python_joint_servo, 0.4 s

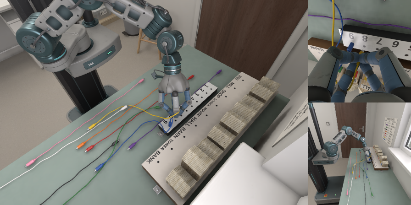R joints 54 -95 49 83 36 37 -27, 621 50 823, 37 -30 -88, 71 70 6, 5, tips 0 -11 153, 9 0 153, 0 13 154, -14 0 156. Torso joints 553. Camera 841 -270 1404, -43 41 -80, 74 68 -5
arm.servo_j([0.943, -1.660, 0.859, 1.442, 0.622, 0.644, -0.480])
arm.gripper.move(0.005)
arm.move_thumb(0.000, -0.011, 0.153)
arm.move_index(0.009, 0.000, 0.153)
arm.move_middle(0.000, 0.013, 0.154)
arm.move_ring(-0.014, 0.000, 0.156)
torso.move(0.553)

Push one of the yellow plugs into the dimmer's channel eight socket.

arm.servo_j([0.943, -1.657, 0.861, 1.441, 0.621, 0.641, -0.481])
arm.gripper.move(0.000)
arm.move_thumb(0.000, 0.002, 0.146)
arm.move_index(-0.013, 0.000, 0.138)
arm.move_middle(0.000, -0.013, 0.137)
arm.move_ring(0.015, 0.000, 0.136)
